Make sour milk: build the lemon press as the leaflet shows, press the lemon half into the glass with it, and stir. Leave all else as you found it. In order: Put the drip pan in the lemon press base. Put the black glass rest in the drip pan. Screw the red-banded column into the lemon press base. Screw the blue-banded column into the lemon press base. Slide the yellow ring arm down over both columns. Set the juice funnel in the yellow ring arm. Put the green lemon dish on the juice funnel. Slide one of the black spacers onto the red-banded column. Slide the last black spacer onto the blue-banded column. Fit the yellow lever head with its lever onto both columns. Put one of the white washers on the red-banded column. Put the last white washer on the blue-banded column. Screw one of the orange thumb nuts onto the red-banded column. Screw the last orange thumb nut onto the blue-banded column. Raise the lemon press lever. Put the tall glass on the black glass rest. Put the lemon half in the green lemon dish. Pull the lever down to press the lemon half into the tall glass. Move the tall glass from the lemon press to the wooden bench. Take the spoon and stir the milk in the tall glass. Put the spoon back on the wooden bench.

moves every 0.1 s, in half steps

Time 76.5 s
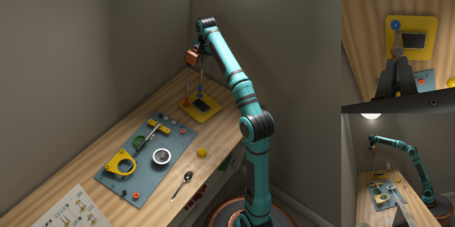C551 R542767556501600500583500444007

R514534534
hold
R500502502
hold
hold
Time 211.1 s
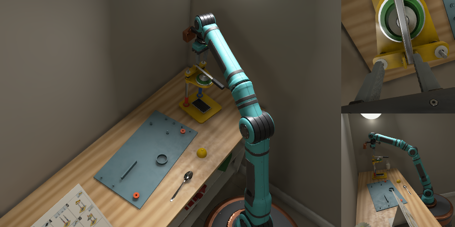C551 R537758546501600499425500434045

R430510352498474498500
R427520350496462501500
R427528350496454501500
R428532352496448501500
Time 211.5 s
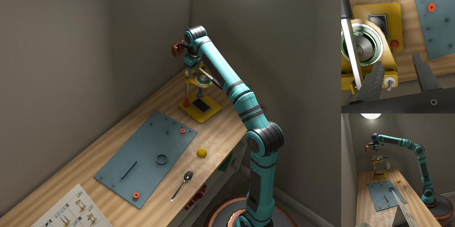C551 R525760521502600498438500421045

R428536354498448500500
R428540356498446502500
R428544356496446503500
R428546356496444503500
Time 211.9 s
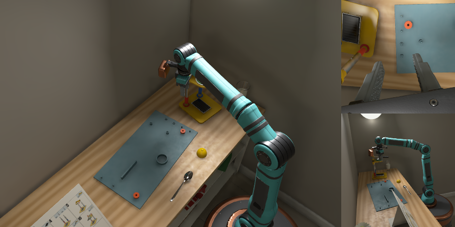C551 R513767497502600498465499406045

R427548358496444503500
R427550360496444503500
R425552361496444503500
R425556361499444504500
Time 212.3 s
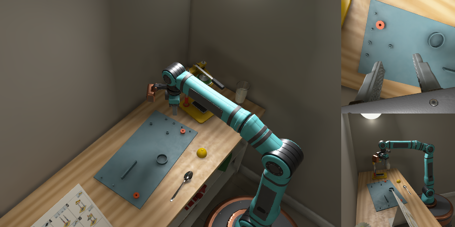C551 R501776474503600497497497400045

R425558363499442504500
R425560363499442504500
R426562365498442502500
R426564367498442502500
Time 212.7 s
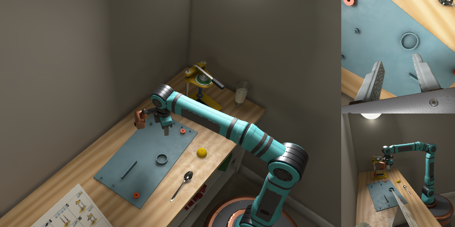C551 R488786451503600498530497405045

R426566367499442504500
R426566369499442504500
R424570369499440504500
R425574371499440504500
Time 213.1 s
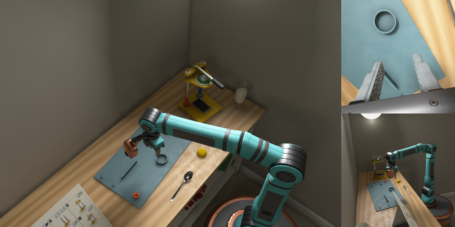C551 R476798429502600499560498420045

R425576373499438504500
R427578373498438502500
R428578378500438502500
R431580384500438502500
